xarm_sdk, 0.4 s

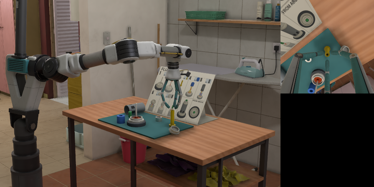R 488 -617 122, 0 -1 -100, -99 -16 0, 31, tips 0 -22 199, 19 11 200, -19 11 199. Base. Camera -1396 -1639 671, 82 53 -22, 55 -84 0
arm.set_servo_cartesian([488.3, -616.5, 122.5, 179.9, -0.3, -80.6])
arm.set_gripper_position(151)
arm.move_thumb(0.0, -21.8, 199.4)
arm.move_index(19.0, 11.0, 199.7)
arm.move_middle(-19.0, 11.0, 199.0)
base.move(0.0, 0.0, 0.0)

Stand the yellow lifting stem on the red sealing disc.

arm.set_servo_cartesian([487.2, -614.8, 109.2, 179.9, -0.3, -80.6])
arm.move_thumb(0.0, -21.4, 199.4)
arm.move_index(19.1, 11.4, 199.7)
arm.move_middle(-19.5, 11.3, 199.1)
base.move(0.0, 0.2, 0.0)
